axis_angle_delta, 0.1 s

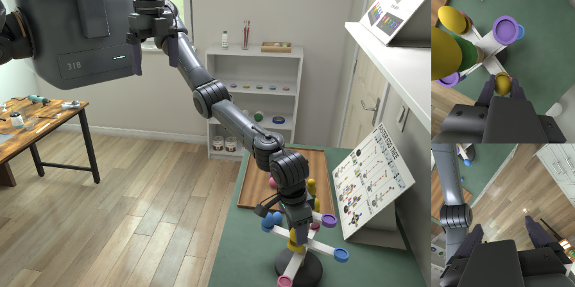R 316 55 601, 0 0 -100, 0 -100 0, 94. L 684 208 210, 10 19 -98, 89 -46 0, 35. Base. Camera 1025 -349 816, -67 56 -48, 65 76 -1

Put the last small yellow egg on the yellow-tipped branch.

left position: 0.0 0.0 -0.2; gripper: 2.1
base: 0.0 0.0 0.0
